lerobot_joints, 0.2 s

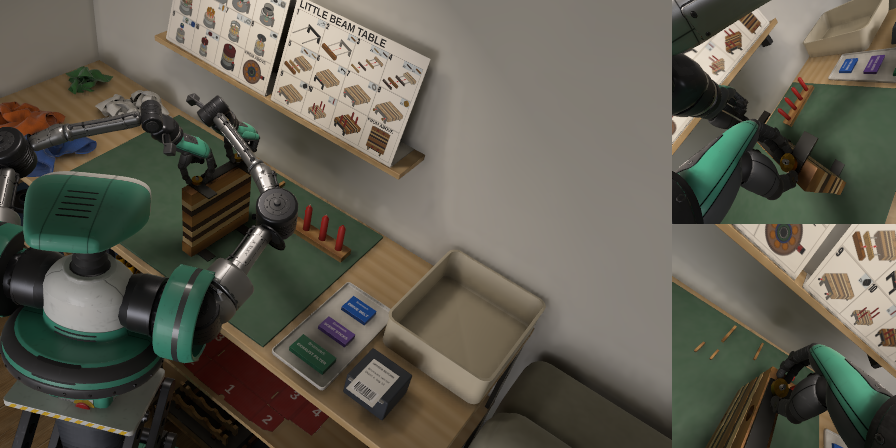R joints 116 24 -88 72 65 -94 75, 651 -130 1087, 0 0 -100, 86 -51 1, 26, tips 14 26 125, 24 68 125, 6 66 124, -9 40 61, -21 39 55. L joints 115 25 -83 90 97 -67 12, 519 -58 1087, 0 1 -100, -56 83 1, 25, tips 17 -27 124, 24 -67 125, 6 -67 125, -10 -40 60, -21 -39 55. Torso joints 210. Base. Camera -799 -521 2232, 74 5 -67, 19 -97 14
{"right_j1.pos": 116.0, "right_j2.pos": 24.2, "right_j3.pos": -88.5, "right_j4.pos": 72.3, "right_j5.pos": 65.2, "right_j6.pos": -93.9, "right_j7.pos": 74.7, "right_grip.pos": 27, "right_thumb_x.pos": 14.3, "right_thumb_y.pos": 25.9, "right_thumb_z.pos": 124.6, "right_index_x.pos": 23.6, "right_index_y.pos": 67.5, "right_index_z.pos": 124.7, "right_middle_x.pos": 6.2, "right_middle_y.pos": 66.2, "right_middle_z.pos": 124.5, "right_ring_x.pos": -9.5, "right_ring_y.pos": 40.2, "right_ring_z.pos": 60.8, "right_little_x.pos": -21.3, "right_little_y.pos": 39.2, "right_little_z.pos": 54.9, "left_j1.pos": 114.9, "left_j2.pos": 24.9, "left_j3.pos": -83.3, "left_j4.pos": 89.7, "left_j5.pos": 96.9, "left_j6.pos": -67.1, "left_j7.pos": 11.9, "left_grip.pos": 26, "left_thumb_x.pos": 16.5, "left_thumb_y.pos": -26.9, "left_thumb_z.pos": 124.1, "left_index_x.pos": 24.0, "left_index_y.pos": -67.2, "left_index_z.pos": 125.2, "left_middle_x.pos": 6.4, "left_middle_y.pos": -66.8, "left_middle_z.pos": 125.4, "left_ring_x.pos": -9.6, "left_ring_y.pos": -39.9, "left_ring_z.pos": 60.0, "left_little_x.pos": -21.5, "left_little_y.pos": -39.4, "left_little_z.pos": 54.6, "t1.pos": 209.9, "forward.pos": 0.0, "left.pos": 0.0, "turn_left.pos": 0.0}

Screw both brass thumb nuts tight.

{"right_j1.pos": 113.2, "right_j2.pos": 33.0, "right_j3.pos": -83.9, "right_j4.pos": 78.2, "right_j5.pos": 72.1, "right_j6.pos": -79.6, "right_j7.pos": 46.3, "right_grip.pos": 29, "right_thumb_x.pos": 13.6, "right_thumb_y.pos": 25.4, "right_thumb_z.pos": 124.6, "right_index_x.pos": 22.6, "right_index_y.pos": 67.5, "right_index_z.pos": 124.7, "right_middle_x.pos": 6.2, "right_middle_y.pos": 68.5, "right_middle_z.pos": 124.5, "right_ring_x.pos": -9.5, "right_ring_y.pos": 40.3, "right_ring_z.pos": 60.7, "right_little_x.pos": -21.0, "right_little_y.pos": 39.2, "right_little_z.pos": 55.1, "left_j1.pos": 122.3, "left_j2.pos": 22.4, "left_j3.pos": -90.0, "left_j4.pos": 95.4, "left_j5.pos": 83.6, "left_j6.pos": -72.1, "left_j7.pos": 51.2, "left_grip.pos": 29, "left_thumb_x.pos": 16.8, "left_thumb_y.pos": -25.7, "left_thumb_z.pos": 124.2, "left_index_x.pos": 24.1, "left_index_y.pos": -68.6, "left_index_z.pos": 125.3, "left_middle_x.pos": 6.4, "left_middle_y.pos": -68.8, "left_middle_z.pos": 125.4, "left_ring_x.pos": -9.7, "left_ring_y.pos": -40.0, "left_ring_z.pos": 59.9, "left_little_x.pos": -21.1, "left_little_y.pos": -39.4, "left_little_z.pos": 54.7, "t1.pos": 209.5, "forward.pos": -0.1, "left.pos": 0.0, "turn_left.pos": 0.0}
